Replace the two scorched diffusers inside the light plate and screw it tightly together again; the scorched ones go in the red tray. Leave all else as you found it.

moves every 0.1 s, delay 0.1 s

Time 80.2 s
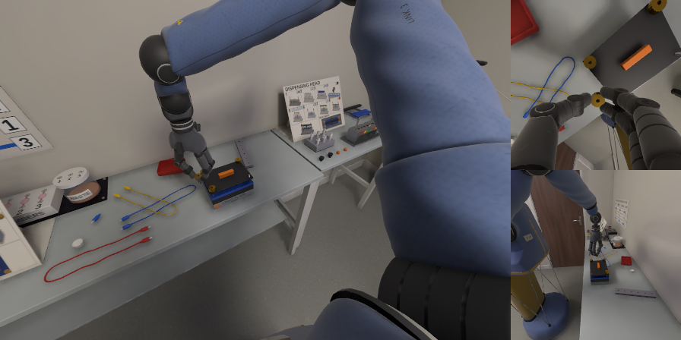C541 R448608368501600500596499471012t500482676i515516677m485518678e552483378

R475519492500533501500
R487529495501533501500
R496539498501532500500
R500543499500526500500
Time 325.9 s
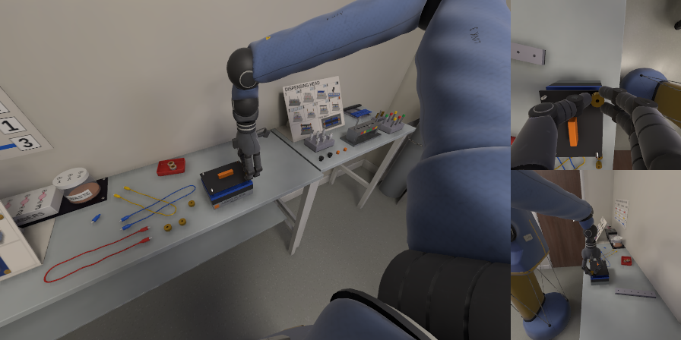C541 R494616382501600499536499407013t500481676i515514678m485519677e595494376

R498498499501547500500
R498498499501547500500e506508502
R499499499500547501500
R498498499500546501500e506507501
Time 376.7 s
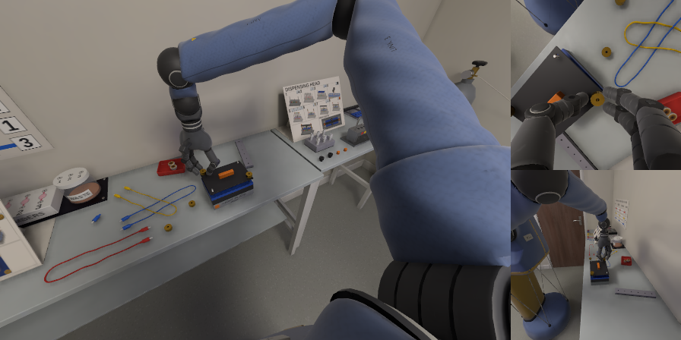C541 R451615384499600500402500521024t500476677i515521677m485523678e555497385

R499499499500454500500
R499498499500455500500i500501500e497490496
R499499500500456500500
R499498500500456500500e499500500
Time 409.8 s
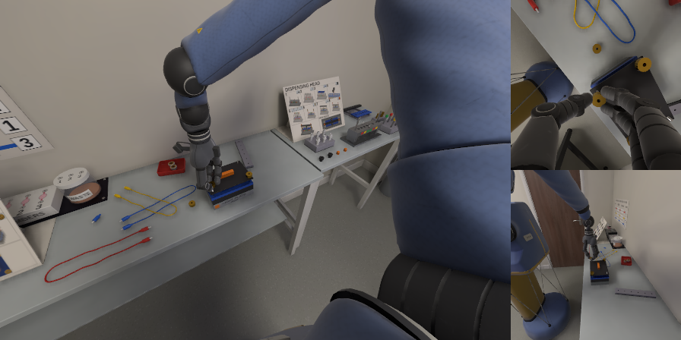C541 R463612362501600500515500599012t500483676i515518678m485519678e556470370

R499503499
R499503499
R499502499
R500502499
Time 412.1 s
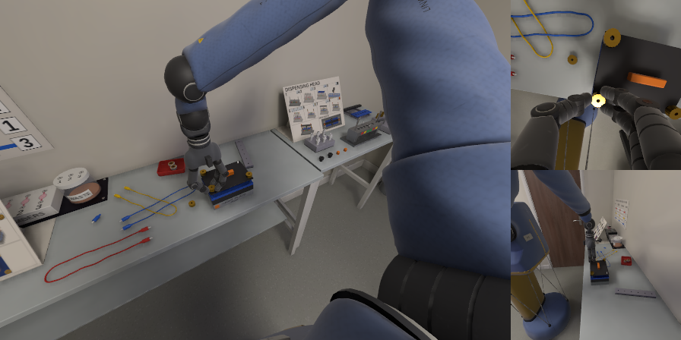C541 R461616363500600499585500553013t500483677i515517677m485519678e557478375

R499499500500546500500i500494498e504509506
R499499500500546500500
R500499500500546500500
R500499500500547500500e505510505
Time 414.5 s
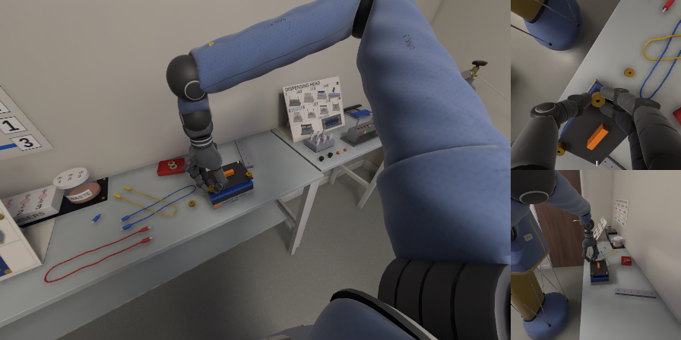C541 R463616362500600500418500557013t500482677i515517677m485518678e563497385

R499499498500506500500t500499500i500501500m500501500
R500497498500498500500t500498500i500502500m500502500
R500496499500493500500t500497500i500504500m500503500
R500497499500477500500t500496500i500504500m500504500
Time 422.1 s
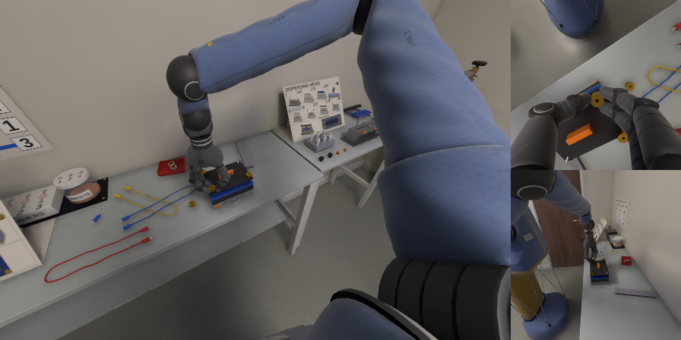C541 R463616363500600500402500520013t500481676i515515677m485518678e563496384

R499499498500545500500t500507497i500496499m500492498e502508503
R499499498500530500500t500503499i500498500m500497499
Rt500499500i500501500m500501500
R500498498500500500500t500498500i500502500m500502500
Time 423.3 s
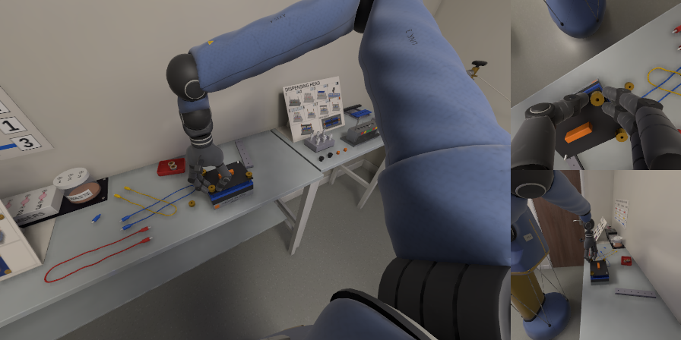C541 R463615363500600500400500498023t500476676i515521678m485522678e563495384

R499499500500454500500
R499498499501453500500e499494497
R499498499501453500500
R499499499500453500500e499495497
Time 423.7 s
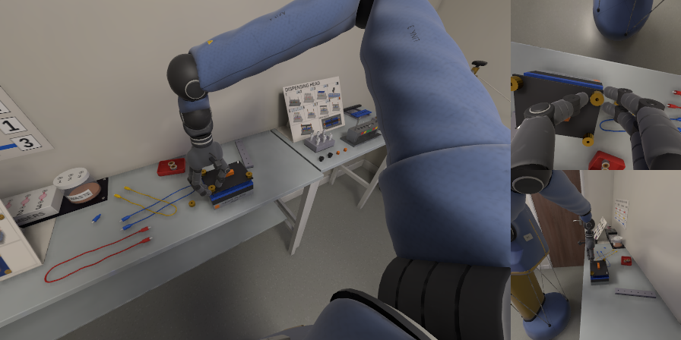C541 R463616363500600500426500433024t500476676i515522678m485522678e563492382

R499499500500454500500
R498498500500454500500e498495497
R498499499500453500500
R498499498500453500500e498494497
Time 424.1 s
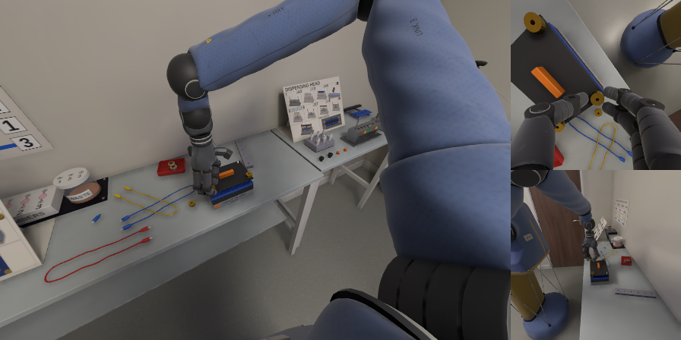C541 R462615364500600500489500401024t500476676i515523678m485522678e562489381

R499499498500453500500
R499498498501453500500
R499499498501454500500e498493497
R498499498500454500500
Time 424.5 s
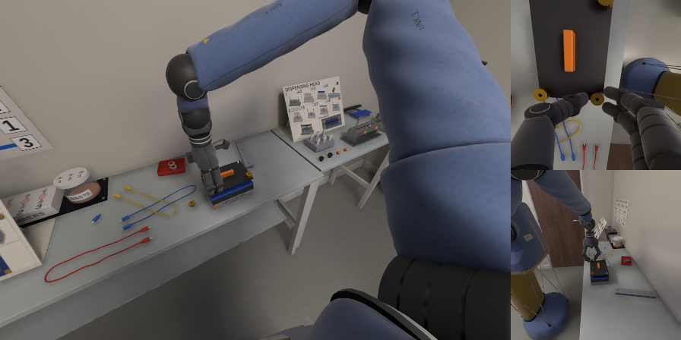C541 R462615364500600500558500418024t500476676i515523678m485522678e561486379

R498498498500454500500e498493496
R499499498500453500500
R500498497500453500500
R499498497500453500500e498493496
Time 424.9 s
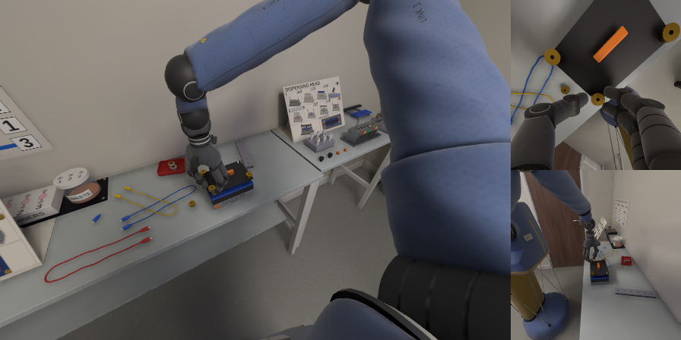C541 R462616363500600500597500477024t500476676i515523678m485522678e559482377

R499499498500454500500
R500499498500454500500e498493496
R500499498500453500500
R500498498500453500500e498493495
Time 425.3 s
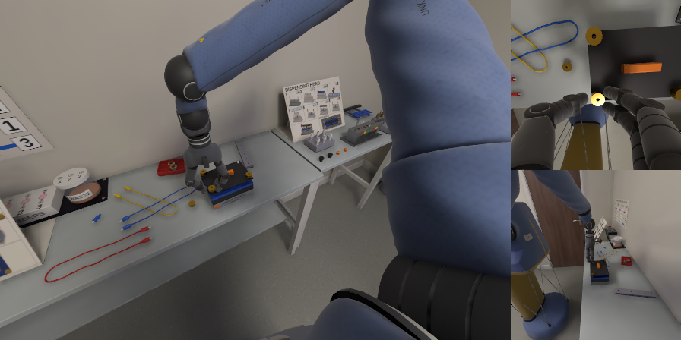C541 R462616363500600500588500547024t500476676i515523678m485522678e557478375

R500498498500454500500
R500498498500454500500e499493496
R501499498500453500500
R501499498500453500500e499493495
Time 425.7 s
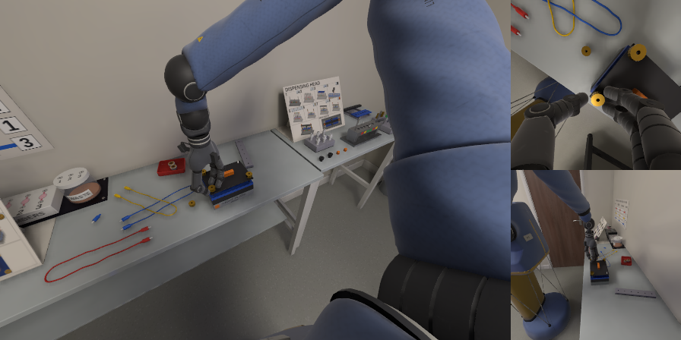C541 R462615362500600500535500594024t500476676i515523678m485522678e556474373

R501499499500454500500
R500499499500466500500
R499498499500485500500
hold
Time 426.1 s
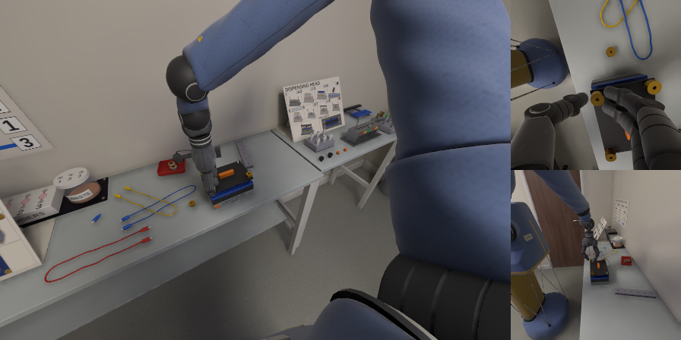C541 R462615362500600500472500596024t500476676i515523678m485522678e555471371

hold
R500499498m500498499
R500500498500501500500t500504500i500496500m500494499
R499501499500502500500m500494500
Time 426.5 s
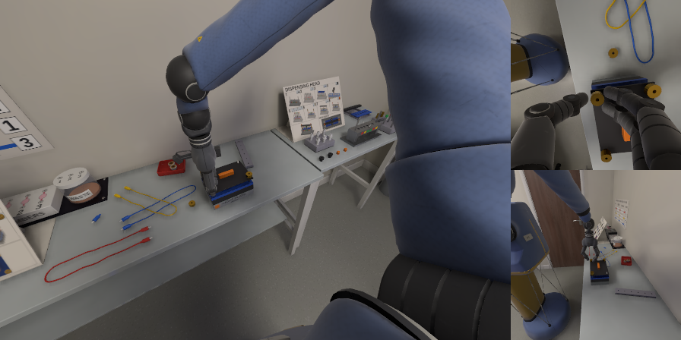C541 R463615362500600500469500595024t500476676i515523678m485522678e555471370

R499500499500503500500t500504500i500496500
Rt500504500i500496500m500501500
R499499498500502500500t500499500i500496500
R499499498500506500500t500499500i500496500
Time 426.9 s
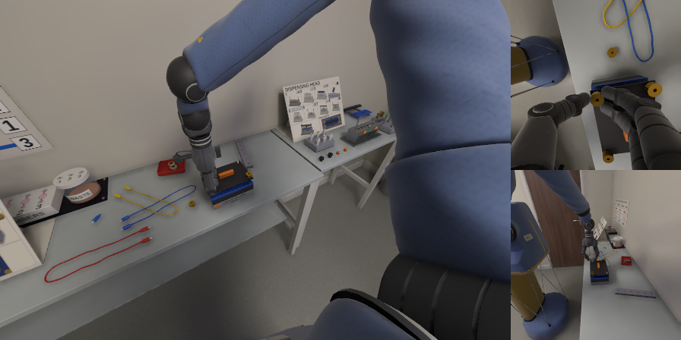C541 R462616362500600500472500596016t500480677i515518678m485519678e555472371

R499499499501521500500t500502499i500500499m500497499e500503502
R499499499501538500500t500507498i500497498m500494498
R499499498500545500500t500509497i500496498m500492498
R499500499500547500500t500509497i500495498m500492498e504510507
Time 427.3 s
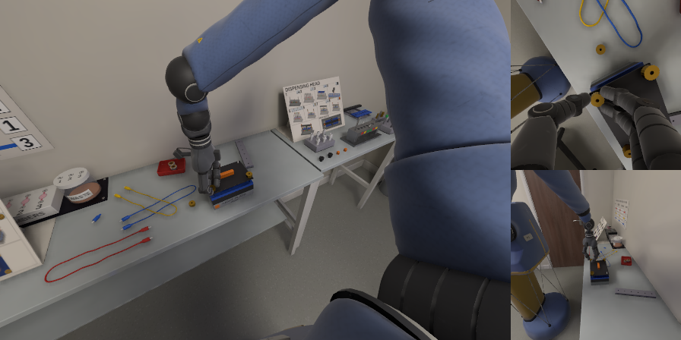C541 R462616362500600500513500599015t500481676i515516677m485519678e555473372

R498499499500547500500t500509497i500494498m500491498
R499499499500547500500
R499500500500547500500t500508497m500491497e504510506
R499499499500546500500
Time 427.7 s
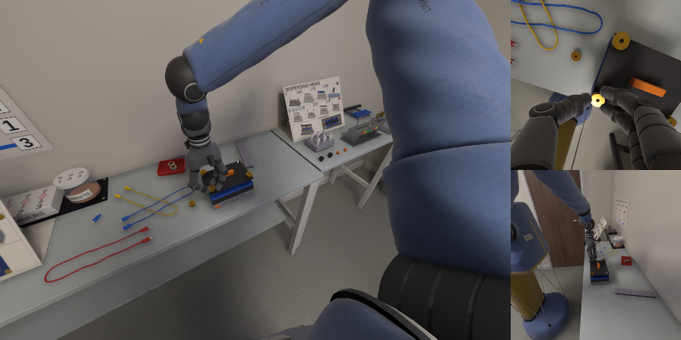C541 R462616363500600500576500565013t500482676i515516677m485518678e557477375

R499499499500546500500
R499500499500546500500e504510506
R500499499500547500500
R500499499501547500500
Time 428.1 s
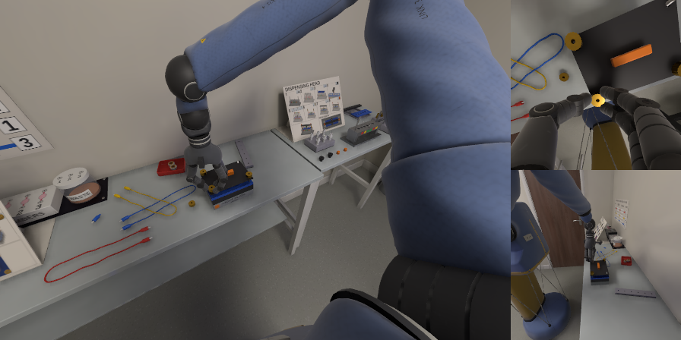C541 R462616363500600499600500500013t500481676i515516677m485518678e558481376

R500500499500546500500e503509505
R500499499500546500500
R500499498500547500500
R500500498500547500500e503510505
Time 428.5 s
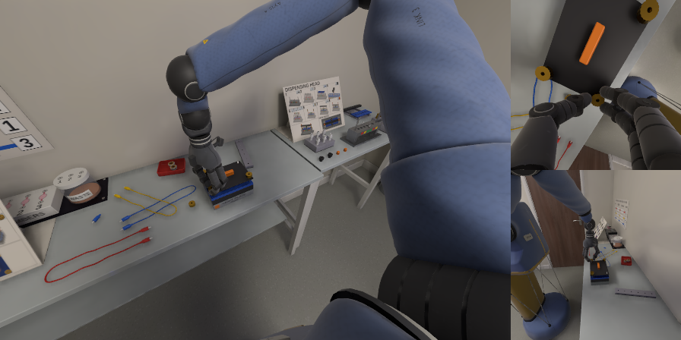C541 R462616364500600500575500434013t500481676i515516677m485518678e560484379

R500499498500547500500
R499499498500546500500
R500500498500546500500e502509504
R500499498500547500500
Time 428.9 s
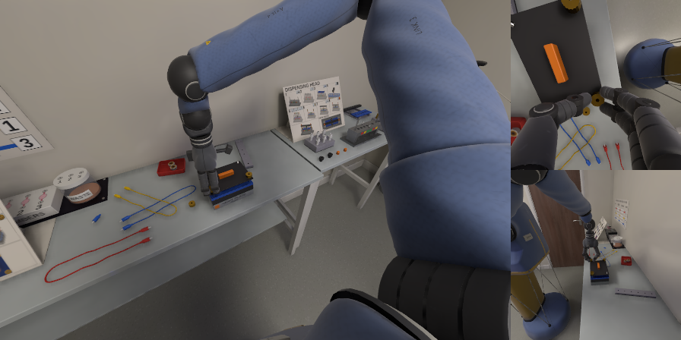C541 R462616364499600500512500401013t500481676i515516677m485517678e561489381

R499499498500547500500
R499499498500546500500e502508503
R499499498500546500500
R499499497500547500500e501508503
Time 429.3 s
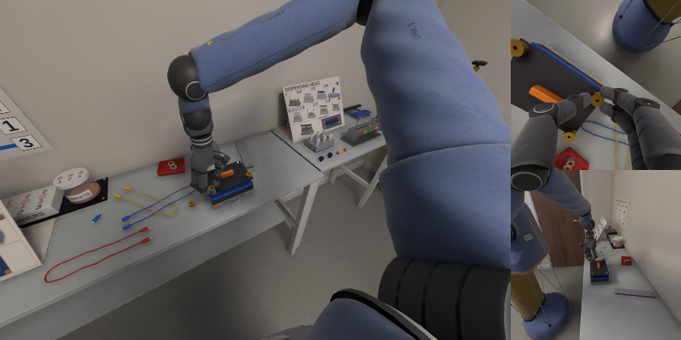C541 R463616363499600500451500413013t500481676i515515677m485517678e562491382

R499499498500547500500
R499499498500546500500i500496499
R499499497500546500500e501508503
R499500497500547500500
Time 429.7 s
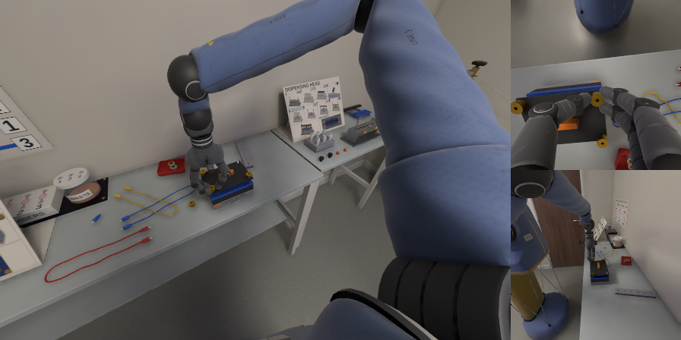C541 R463616363500600500403500475013t500481676i515515677m485517678e563495384

R498499498500547500500e501507503
R498499498500547500500
R498499498500547500500
R499499498500545500500t500508497i500497499m500493497e500507502
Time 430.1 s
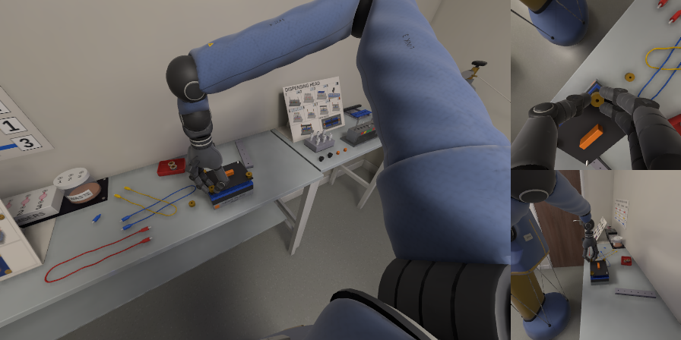C541 R463616363500600500411500546013t500481676i515515677m485517678e563497385

R499500498500529500500t500503499i500499500m500497499
R499499498t500499500i500501500m500501500
R499498499500500500500t500498500i500502500m500502500e501497499
R500497499500496500500t500497500i500503500m500503500e499490495
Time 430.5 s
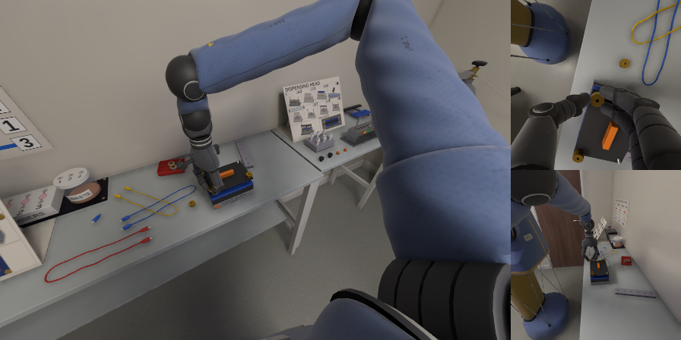C541 R463616362500600500432500573015t500480676i515516677m485519678e563499385

R500497498500483500500t500497500i500504500m500503500e499482492
R500497499500467500500
R500498500501458500500t500499500e500492496
R500499500500455500500i500502500m500501500
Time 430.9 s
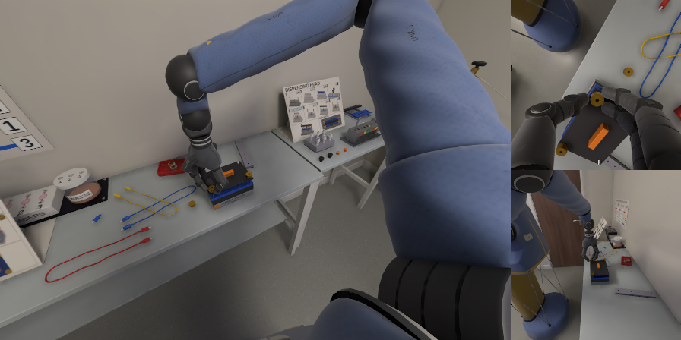C541 R463616363500600500411500545022t500476676i515520677m485521678e562492383

R500498500500454500500i500502500m500501500e501493496
R500499500500455500500t500499500i500502501m500501500
R499499499500457500500i500502501
R499499500500456500500e502505502
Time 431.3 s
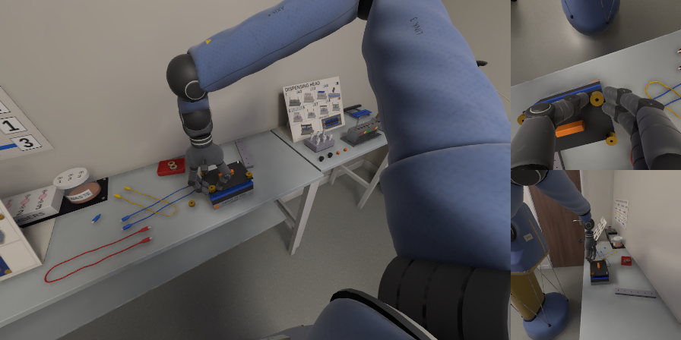C541 R463616363500600500403500477023t500476676i515522678m485522678e562489381

R499498500500455500500
R499499500500454500500
R499499499501453500500e499494497
R499499499501453500500
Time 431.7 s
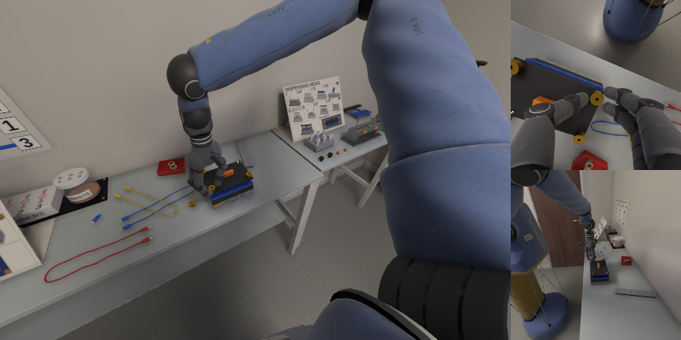C541 R463616363500600500440500420024t500476676i515522678m485523678e562489381

R499498499500454500500e499494497
R498499499500454500500
R498499499500453500500e498494497
R499498499500453500500
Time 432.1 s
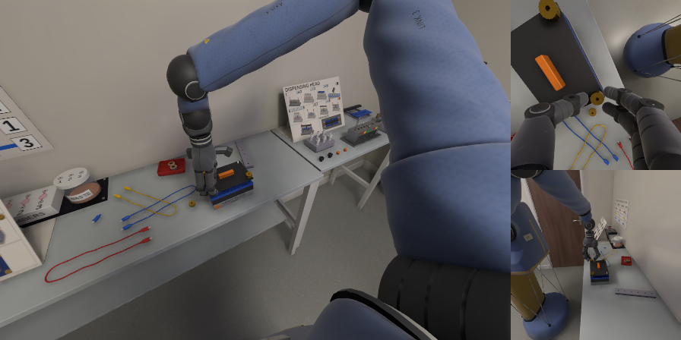C541 R462616364500600500508500400024t500476676i515522678m485523678e561486379

R498498498500453500500e498494496
R499499498500454500500
R499499498501454500500e498494497
R499498498501453500500
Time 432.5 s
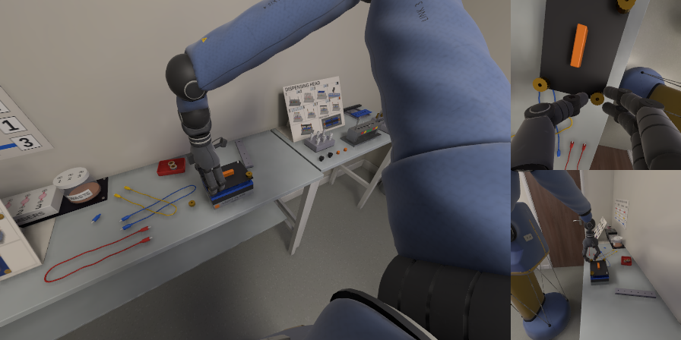C541 R462615363500600499572500431024t500476676i515522678m485523678e559482377

R498498498500453500500e497493496
R499499498500454500500
R499499497500454500500e497493496
R500499497500453500500
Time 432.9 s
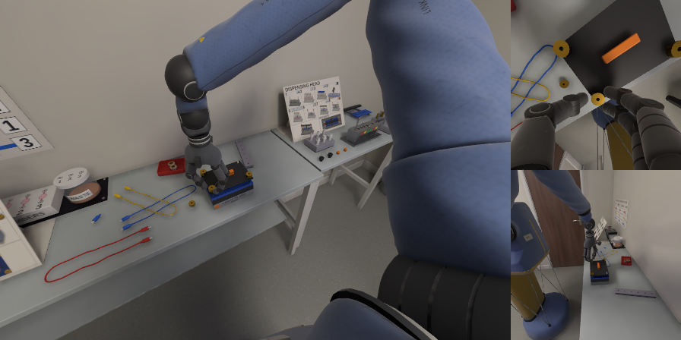C541 R462616363500600500600500496024t500476676i515522678m485523678e557478375

R500498498500453500500e498493495
R500499498500454500500
R500499498500454500500e497493495
R500498498500453500500
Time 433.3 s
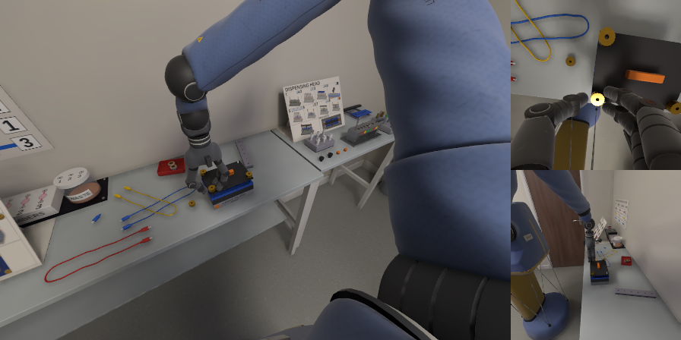C541 R462616363500600500578500563024t500476676i515522678m485523678e556474373

R500498498500453500500
R500499498500453500500e497493495
R500499498500454500500
R501498499500454500500
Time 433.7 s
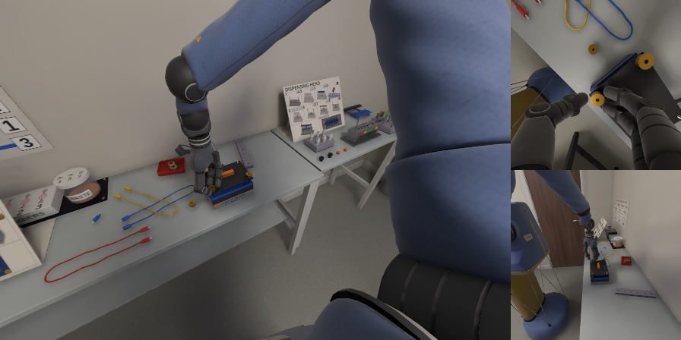C541 R462615362500600500516500599024t500476676i515522678m485523678e554470370

R501499499500459500500e498494496
R500499499500477500500
hold
hold
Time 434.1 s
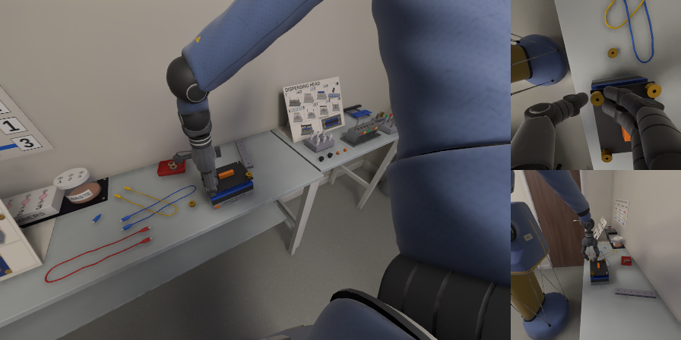C541 R462616362500600500470500595024t500476676i515522678m485523678e553467368

R499500499500501500500t500501500i500498500m500498500
R499500498500502500500t500505500i500495500m500495500
R499500498500503500500
Rt500505500i500495500m500495500
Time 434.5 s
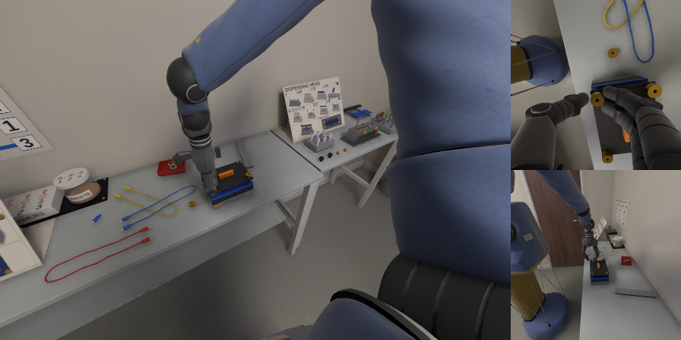C541 R462616362500600500471500596020t500478676i515520678m485520678e553468368

R500499499501502500500t500502500i500495500m500500499
R500499499501506500500t500499500i500495500e503507504
R499499498500521500500t500501500i500499500m500498500e510522515
R499499499500538500500t500505498i500498498m500495499
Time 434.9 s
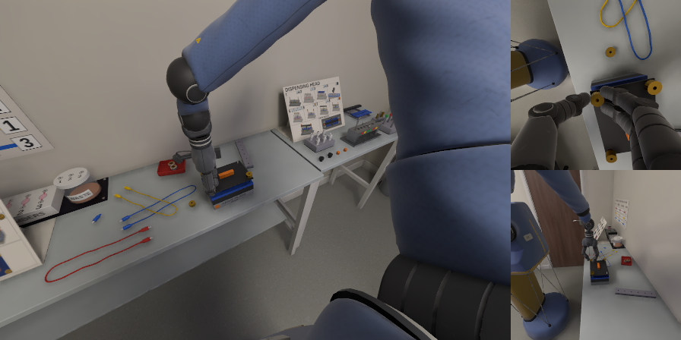C541 R462616363500600500481500598016t500479677i515516679m485520678e553468369

R499500499500546500500t500508497i500495497m500492498
R499499498500546500500t500511496i500493497m500491497
R499499498500546500500e504511507
R499499499500547500500t500509497
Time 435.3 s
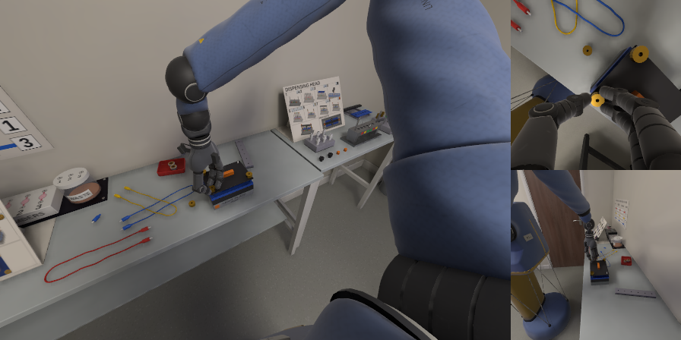C541 R462616362500600500547500588013t500481676i515515677m485518678e557476374

R499499499500547500500
R499499499500546500500e503509505
R499499499500546500500
R499499498500546500500
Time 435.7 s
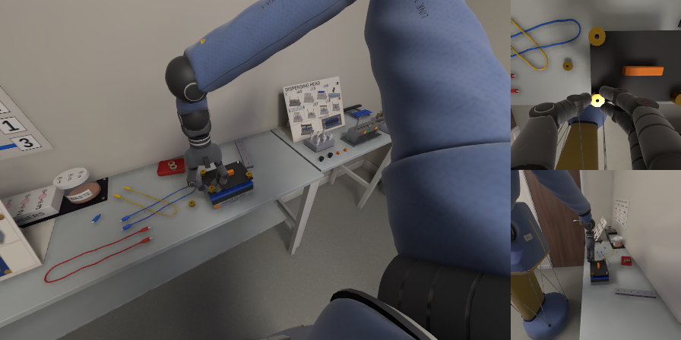C541 R462616363500600500590500543013t500481676i515515678m485518678e558480376

R500499499500546500500e503509505
R500499499500547500500
R499499498500547500500
R500499498500546500500e503510505
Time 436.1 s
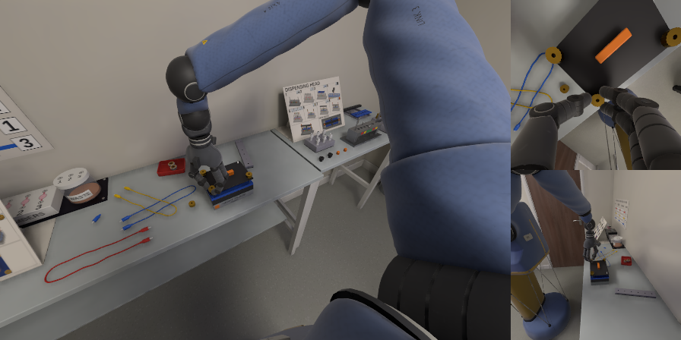C541 R462616363500600500593500464013t500482676i515515678m485518678e559484378

R500499498500546500500
R499499498500547500500e503509504
R499499498500547500500
R499499498500546500500
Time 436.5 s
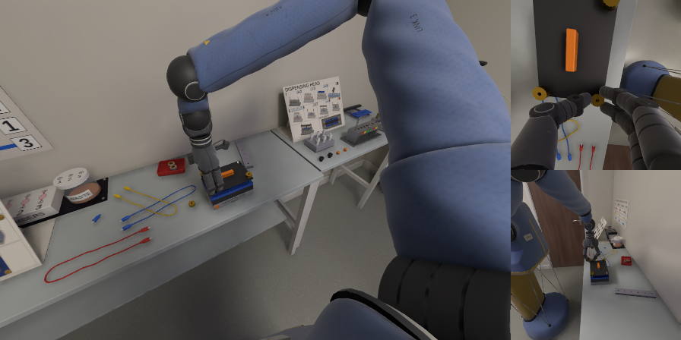C541 R462616364500600500546500411013t500481676i515515678m485518678e561487380

R499499498500545500500e503508504
R499499498500545500500
R499499498500545500500e501500500
R499499498500546500500
